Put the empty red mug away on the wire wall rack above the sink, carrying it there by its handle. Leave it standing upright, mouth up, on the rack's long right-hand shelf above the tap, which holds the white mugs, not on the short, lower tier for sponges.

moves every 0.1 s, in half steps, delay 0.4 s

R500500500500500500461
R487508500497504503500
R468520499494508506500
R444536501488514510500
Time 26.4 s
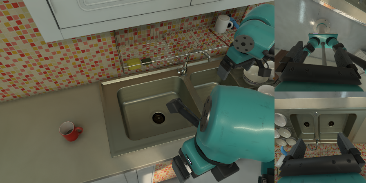C554 R584635363500600500409500459094 L532609276499600500592500540094

R422550499484522516500
R410558499478526517500
R409558497478526515500
R406558496478526515500
R408558493478528515500
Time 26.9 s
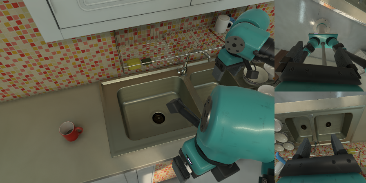C554 R572643362492599492405490470055 L532609276499600500592500540094

R408558495478528515500
R406556496478528515500
R406554496478528515500
R406556496476526516500
R407556498476526516500
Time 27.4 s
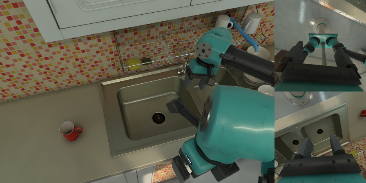C554 R545660361473593474404472502055 L532609276499600500592500540094

R405554498478528515500
R406552496477528514500
R406554496477528514500
R405554498478528515500
R405554498476530516500
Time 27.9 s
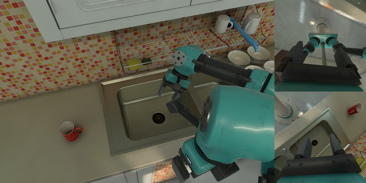C554 R522674360455582465412464530055 L532609276499600500592500540094

R408554500475528514500
R408554500477528514500
R405556498477528514500
R408552500479528513500
R408554500479528513500
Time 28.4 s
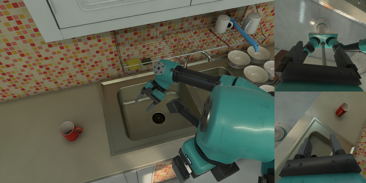C554 R496689359436567463428465560055 L532609276499600500592500540094

R408554500477528514500
R406556500474530512500
R406554500474530512500
R408554500476530512500
R410554501476530510500
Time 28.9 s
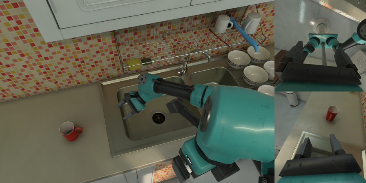C554 R471704359420551469451474583055 L532609276499600500592500540094

R410556499478528509500
R413560496479524507500
R427552494485518505500
R448540493490510503500
R469522495
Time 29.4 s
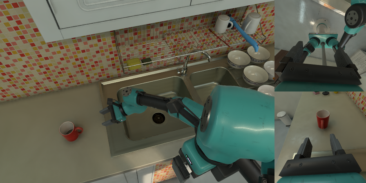C554 R446720358409538482478492597055 L532609276499600500592500540094

R487508500501502502500
hold
hold
R497500499
R484508497
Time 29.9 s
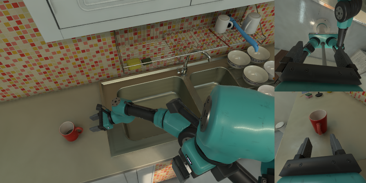C554 R433729357407534487486500599055 L532609276499600500592500540094

R470518493
R458526492
R451528492500500500487
R451526492
R456522493500500500480
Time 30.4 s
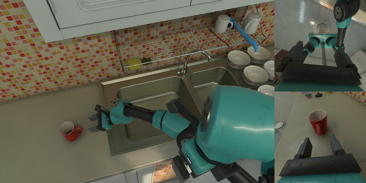C554 R430731356407534487486500599055 L532609276499600500592500540094

R465520496
R474516496
R487508498
R496502499
hold
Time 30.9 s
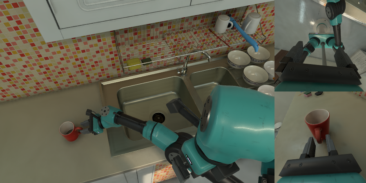C554 R418737355407535487486500599030 L532609276499600500592500540094

R499500498500500500470
hold
hold
hold
hold
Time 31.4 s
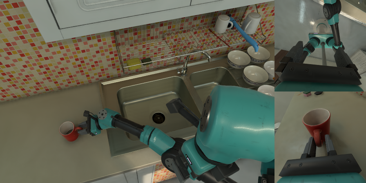C554 R416738354407534487486500599030 L532609276499600500592500540094

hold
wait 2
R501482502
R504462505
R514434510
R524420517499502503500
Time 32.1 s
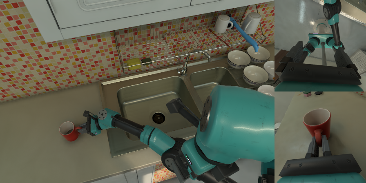C554 R416738354407534487486500599014 L532609276499600500592500540094

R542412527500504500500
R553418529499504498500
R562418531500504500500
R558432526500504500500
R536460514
